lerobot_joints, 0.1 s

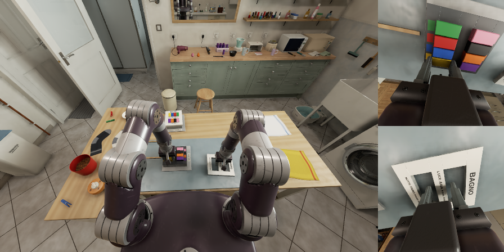R joints 7 34 48 91 0 6 -3, 375 -229 36, 0 0 -100, -8 -100 0, 45. L joints -12 41 21 107 -1 11 14, 398 115 87, -1 0 -100, 1 -100 0, 44. Torso joints 785. Base. Camera 21 -3 857, 65 -2 -76, -3 -100 0
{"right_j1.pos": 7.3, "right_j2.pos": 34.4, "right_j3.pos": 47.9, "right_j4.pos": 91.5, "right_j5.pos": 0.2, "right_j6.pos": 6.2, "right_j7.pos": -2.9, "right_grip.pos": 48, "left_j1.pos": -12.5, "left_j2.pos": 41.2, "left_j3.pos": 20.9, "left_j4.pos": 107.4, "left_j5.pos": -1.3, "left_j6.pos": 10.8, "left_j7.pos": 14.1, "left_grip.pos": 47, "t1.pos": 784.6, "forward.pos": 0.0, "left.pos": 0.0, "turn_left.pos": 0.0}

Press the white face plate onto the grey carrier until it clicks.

{"right_j1.pos": 7.3, "right_j2.pos": 35.0, "right_j3.pos": 48.0, "right_j4.pos": 91.0, "right_j5.pos": 0.1, "right_j6.pos": 5.9, "right_j7.pos": -2.9, "right_grip.pos": 48, "left_j1.pos": -12.1, "left_j2.pos": 41.7, "left_j3.pos": 20.9, "left_j4.pos": 106.9, "left_j5.pos": -0.4, "left_j6.pos": 10.9, "left_j7.pos": 12.8, "left_grip.pos": 35, "t1.pos": 784.5, "forward.pos": -0.2, "left.pos": 0.1, "turn_left.pos": 0.0}
